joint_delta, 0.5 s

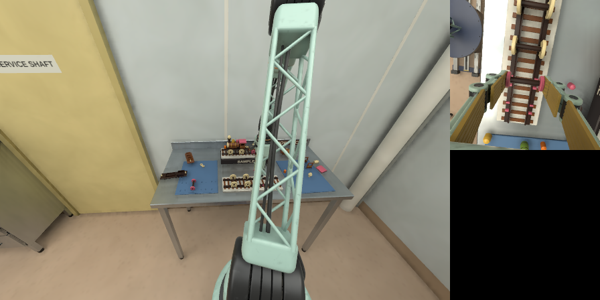R joints 67 35 123 3 22 -109, 278 -580 1019, 2 1 -100, 63 -78 0, 74. Torso joints 244. Base. Camera 31 138 1691, 48 -67 -57, -81 -58 0

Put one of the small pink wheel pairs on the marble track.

R577536464470497451496 B500500500
